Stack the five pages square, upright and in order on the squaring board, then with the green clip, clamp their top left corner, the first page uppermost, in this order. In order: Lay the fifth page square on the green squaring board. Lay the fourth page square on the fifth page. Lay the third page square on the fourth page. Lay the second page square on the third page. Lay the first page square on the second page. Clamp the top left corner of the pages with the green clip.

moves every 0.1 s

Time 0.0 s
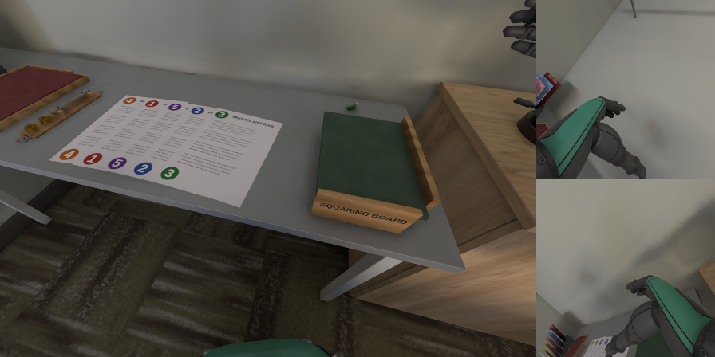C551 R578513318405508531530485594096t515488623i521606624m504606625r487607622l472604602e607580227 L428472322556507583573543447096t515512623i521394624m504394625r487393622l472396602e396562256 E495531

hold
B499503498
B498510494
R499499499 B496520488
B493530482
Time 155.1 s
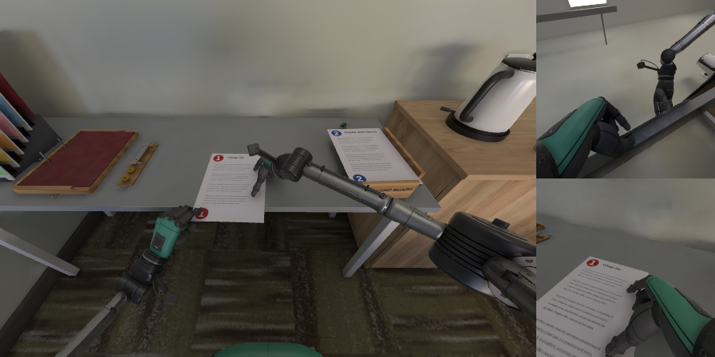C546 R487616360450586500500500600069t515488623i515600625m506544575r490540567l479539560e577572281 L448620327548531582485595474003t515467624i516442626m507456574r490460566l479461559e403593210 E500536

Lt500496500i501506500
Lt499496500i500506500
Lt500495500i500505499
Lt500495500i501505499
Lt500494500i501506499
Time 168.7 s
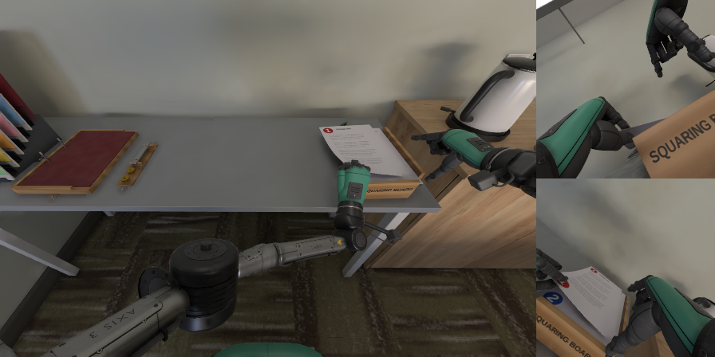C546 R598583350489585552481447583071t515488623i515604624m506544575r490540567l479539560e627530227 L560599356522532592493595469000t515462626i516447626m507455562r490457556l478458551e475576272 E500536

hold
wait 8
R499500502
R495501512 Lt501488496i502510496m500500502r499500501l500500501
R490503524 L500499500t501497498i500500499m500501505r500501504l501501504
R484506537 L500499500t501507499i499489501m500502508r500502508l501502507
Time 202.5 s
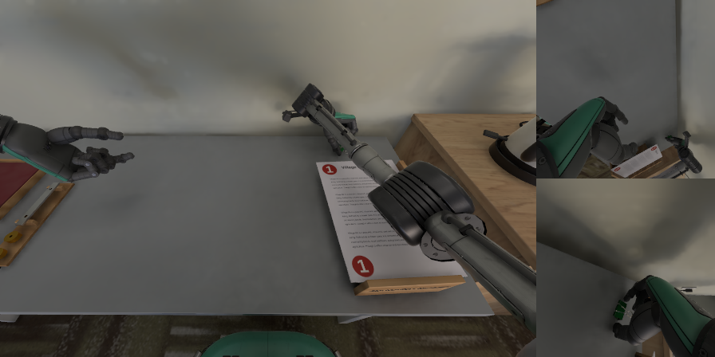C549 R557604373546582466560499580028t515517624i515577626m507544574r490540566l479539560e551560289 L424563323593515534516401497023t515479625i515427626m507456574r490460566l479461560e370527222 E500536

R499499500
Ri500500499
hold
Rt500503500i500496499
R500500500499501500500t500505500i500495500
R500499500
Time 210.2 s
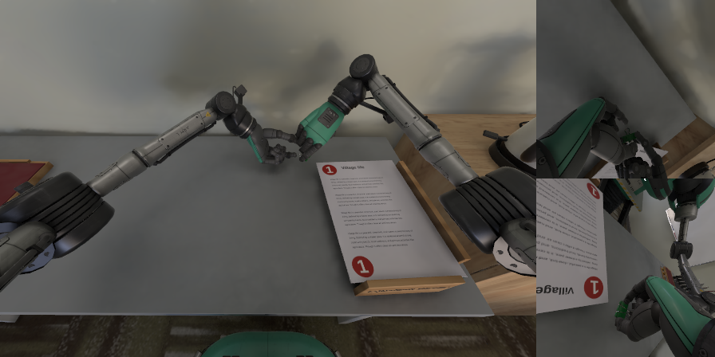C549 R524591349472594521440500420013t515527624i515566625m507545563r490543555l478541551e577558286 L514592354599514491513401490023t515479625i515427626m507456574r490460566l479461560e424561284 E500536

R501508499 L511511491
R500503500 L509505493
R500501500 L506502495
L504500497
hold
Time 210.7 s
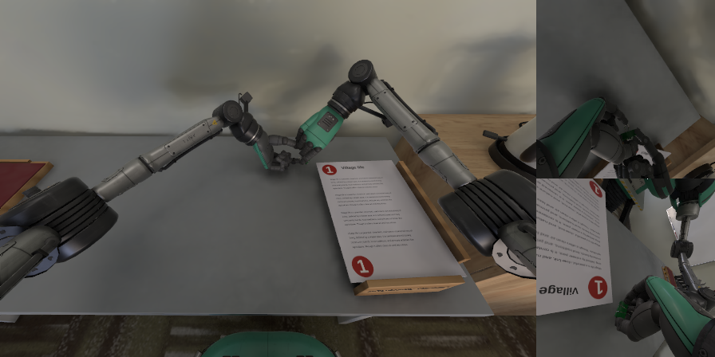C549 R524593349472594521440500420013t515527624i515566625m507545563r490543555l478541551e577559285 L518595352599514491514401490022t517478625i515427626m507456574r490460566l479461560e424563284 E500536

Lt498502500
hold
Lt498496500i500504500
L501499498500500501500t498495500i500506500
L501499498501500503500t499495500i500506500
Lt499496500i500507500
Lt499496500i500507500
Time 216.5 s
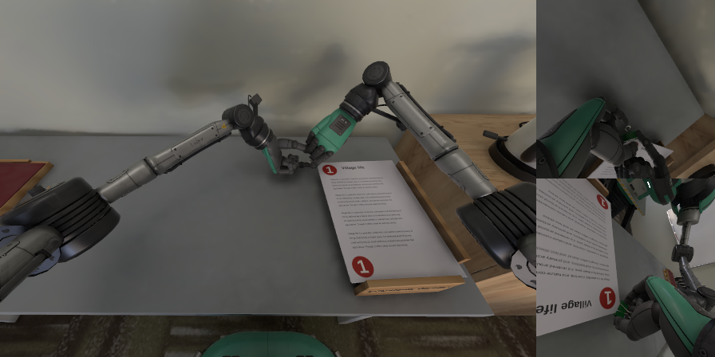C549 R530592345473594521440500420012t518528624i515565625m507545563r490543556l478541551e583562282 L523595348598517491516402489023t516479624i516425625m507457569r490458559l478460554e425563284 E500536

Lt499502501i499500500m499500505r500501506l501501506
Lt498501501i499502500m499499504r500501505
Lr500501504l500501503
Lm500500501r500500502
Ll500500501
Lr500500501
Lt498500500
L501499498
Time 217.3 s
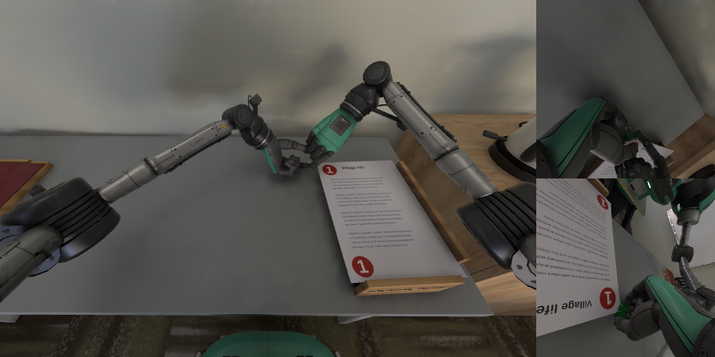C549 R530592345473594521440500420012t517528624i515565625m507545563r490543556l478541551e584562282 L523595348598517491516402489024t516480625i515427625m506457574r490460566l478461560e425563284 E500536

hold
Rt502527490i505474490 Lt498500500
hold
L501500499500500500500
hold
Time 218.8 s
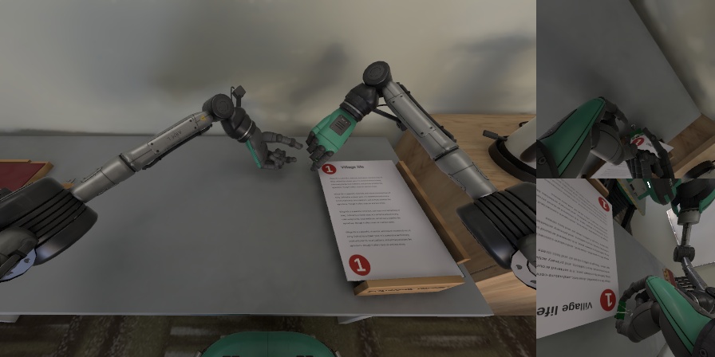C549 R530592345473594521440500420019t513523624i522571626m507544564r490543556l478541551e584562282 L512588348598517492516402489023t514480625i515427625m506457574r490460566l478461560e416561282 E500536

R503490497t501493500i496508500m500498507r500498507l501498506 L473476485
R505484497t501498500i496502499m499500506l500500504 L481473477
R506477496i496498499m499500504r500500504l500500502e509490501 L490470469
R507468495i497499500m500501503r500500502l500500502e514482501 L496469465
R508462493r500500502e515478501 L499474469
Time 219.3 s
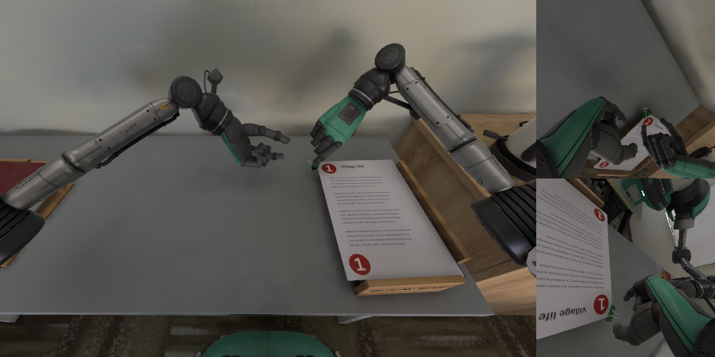C549 R532582343473594521440500420029t514517624i516577625m506543573r490541564l478540557e587557282 L503574335598517492516402489023t514480625i515427625m506457574r490460566l478461560e403557276 E500536

R508458492m500500501e514476500 L500484480
R507459487r500500502l500500502e516477498 L500492491
R504461478r500499501e521479492
R502466471r500499501l501500501e522486489
R501472471
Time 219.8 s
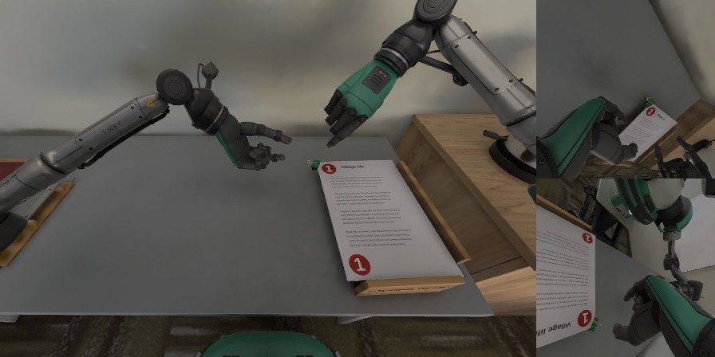C549 R535562334473594521440501420029t514517624i515577626m506543574r490540566l478540559e597546279 L503570330598517491516402489023t514480625i515427625m506457574r490460566l478461560e400556274 E500536

R500482478
R500491489
hold
hold
hold
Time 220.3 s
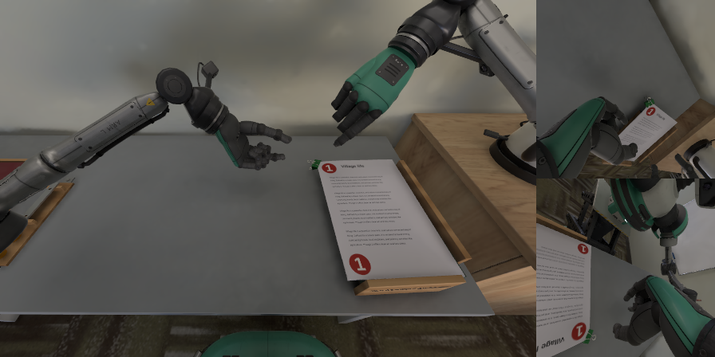C549 R535557328473594521440500420029t514517624i515577626m506543574r490540566l479540559e600546277 L504570330598517491516402489023t514480625i515427625m506457574r490460566l478461560e400556274 E500536

hold
R497505490499498497500
R494512479498495493500
R491519468496493489500e505499496
R489523461495492487500e506496496
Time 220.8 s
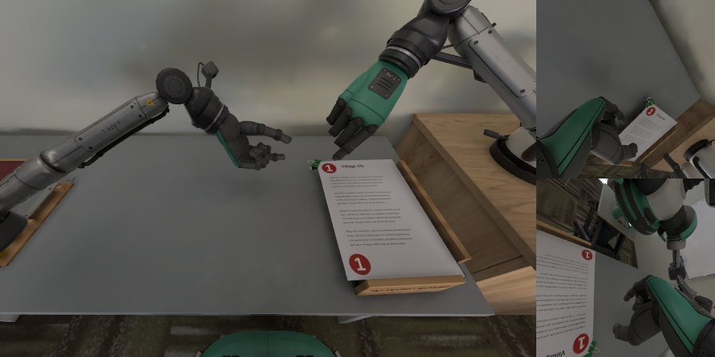C549 R534562320480597517445503417029t514517624i515577626m506543574r490540566l479540559e601546276 L504570330598517491516402489023t514480625i515427625m506457574r490460566l478461560e400556274 E500536

R488526457495491486500e502499498
R488526456495490485500e499499500
R488526456494490485500e497497503
R487526456494490485500e494498506
R487527456494491486500e491498508
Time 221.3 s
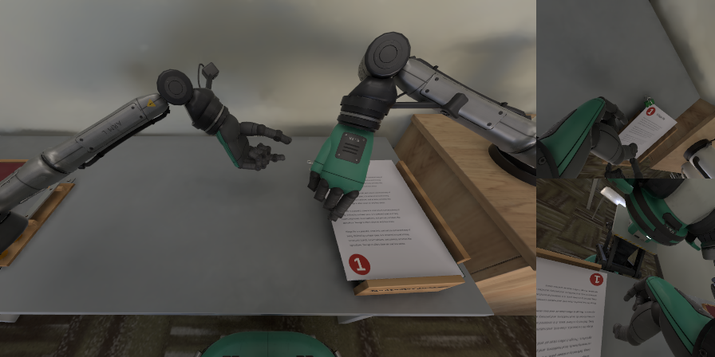C549 R529576298504600507461508408029t514517624i515577626m506543574r490540566l479540559e600545277 L504570330598517491516402489023t514480625i515427625m506457574r490460566l478461560e400556275 E500536

R488527458495491486500e488500510
R490527462495492488500e486506509
R492527469496493490500e486511507
R496527482498496494500
R501527493
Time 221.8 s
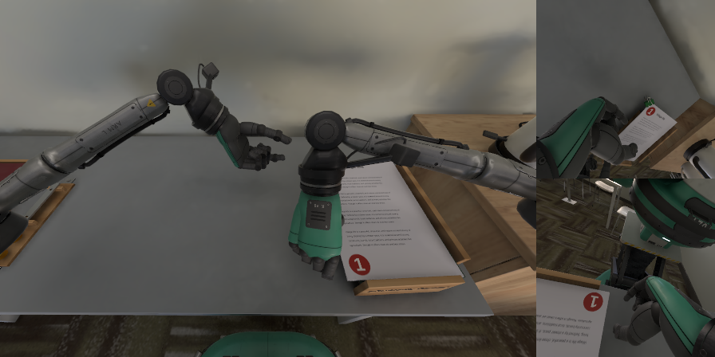C549 R525591281524597502475508403029t514517624i515577626m506543574r490540566l479540559e594549281 L504570330598517491516402489023t514480625i515427625m506457574r490460566l478461560e401556275 E500536

R505522499
R507515500
R506508500
R506503500
R505500500
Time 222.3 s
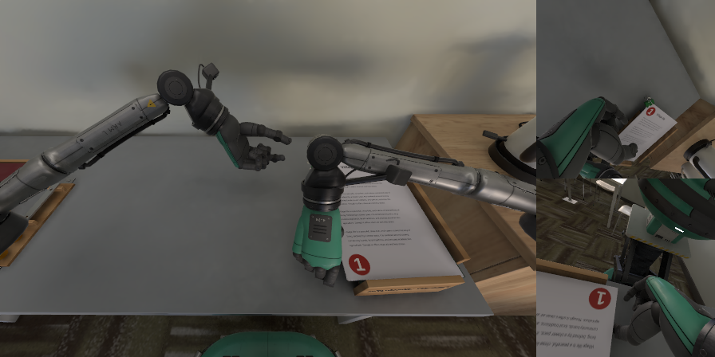C549 R527598280524597502475508403029t514517624i515577626m506543574r490540566l479540559e597551278 L504570330598517491516402489023t514480625i515427625m506457574r490460566l478461560e400556274 E500536

R505499501
hold
hold
hold
hold
R501500499
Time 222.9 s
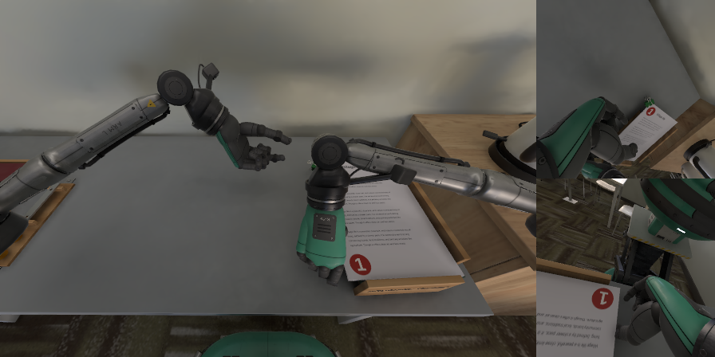C549 R529598281524597502475508403029t514517624i515577626m506543574r490540566l479540559e598551277 L504570330598517491516402489023t514480625i515427625m506457574r490460566l478461560e401556274 E500536

R502500498
R502500498
R502499498
R502499498
hold
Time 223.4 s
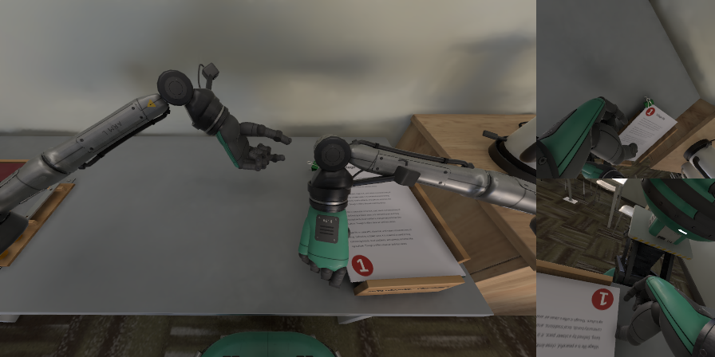C549 R530598280524597502475508403029t514517624i515577626m506543574r490540566l479540559e599551277 L504570330598517491516402489023t514480625i515427625m506457574r490460566l478461560e401556274 E500536

hold
Rt502499501
hold
Rt503500501
Rt503500500
R499500499
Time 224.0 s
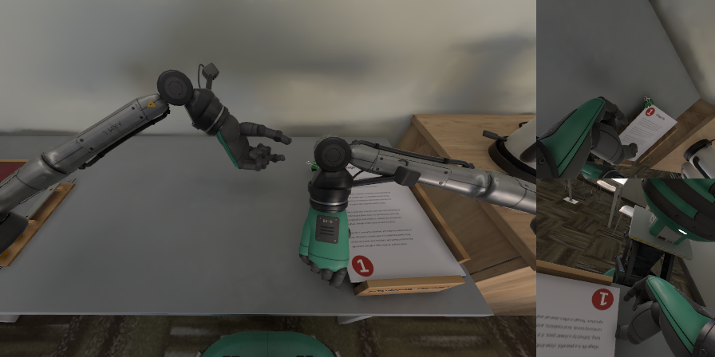C549 R530598280524597502475508403029t514516625i515577626m506543574r490540566l479540559e599551277 L504570330598517491516402489023t514480625i515427625m506457574r490460566l478461560e401556274 E500536

R496499498
R494494497t503500500
R493486498t501500500
R494475501t499500500
R497467505500501502500
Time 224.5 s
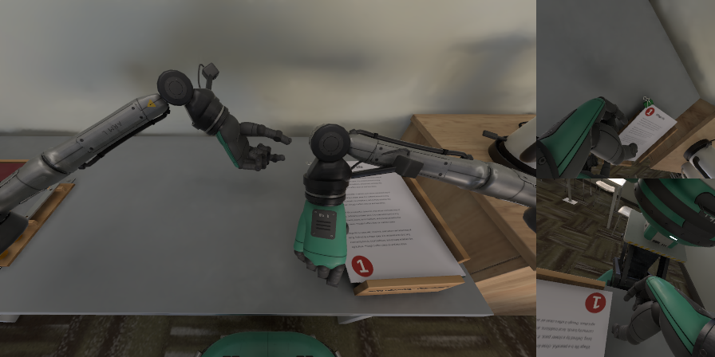C549 R527590279523597502475508403029t516516625i515577626m506543574r490540566l479540559e597550279 L504570330598517491516402489023t514480625i515427625m506457574r490460566l478461560e401556275 E500536

R503465519501504505500e506483501
R509468532502506508500
R513470542504507510500
R514470545504507511500
R513470545504508512500
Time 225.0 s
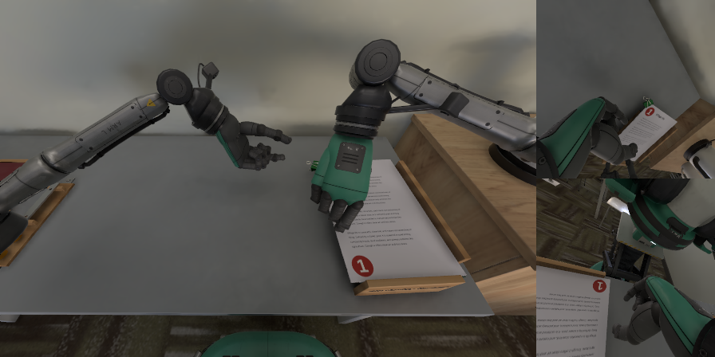C549 R531574298507600505463507407029t515516625i515577626m506543574r490540566l479540559e601542277 L504570330598517491516402489023t514480625i515427625m506457574r490460566l478461560e400556274 E500536

R513470545504508512500
R514471545505507511500e501489501
R514472544505507511500e499488503
R511475538504506509500e497490504
R508481529503505507500e496493504
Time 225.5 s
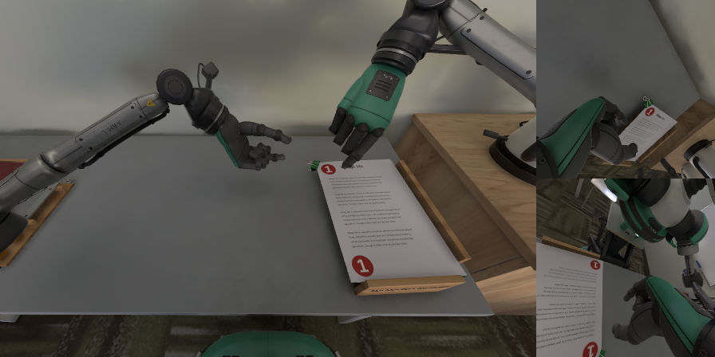C549 R537560320489599511451505413029t515516625i515577626m506543574r490540566l479540559e601537278 L504570330598517491516402489023t514480625i515427625m506457574r490460566l478461560e400556274 E500536

R504489516502503504500
hold
hold
hold
hold
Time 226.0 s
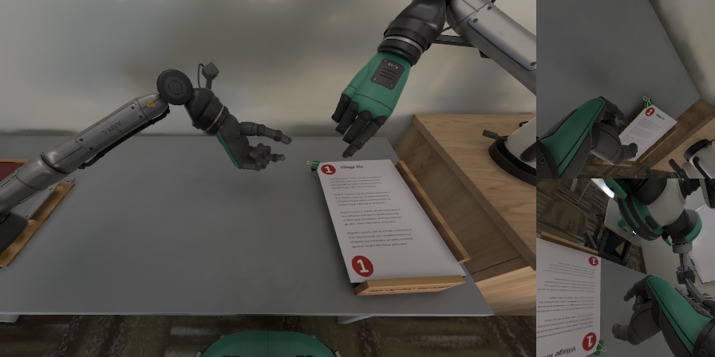C549 R537558322487598513449504414029t515516625i515577626m506543574r490540566l479540559e600536279 L504570330598517491516402489023t514480625i515427625m506457574r490460566l478461560e400556274 E500536

hold
hold
hold
hold
hold
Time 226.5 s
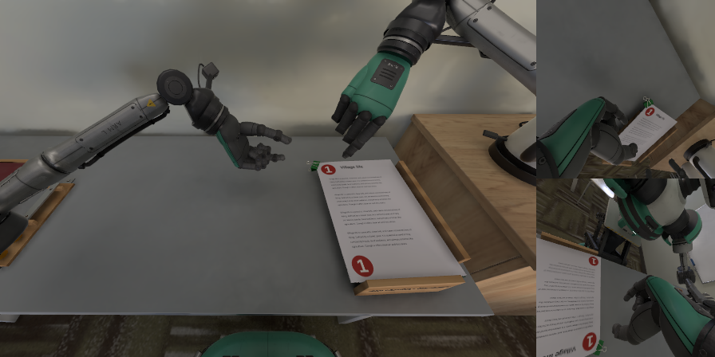C549 R537558322487598513449505414029t515516625i515577626m506543574r490540566l479540559e600536279 L504570330598517491516402489023t514480625i515427625m506457574r490460566l478461560e400556274 E500536

done
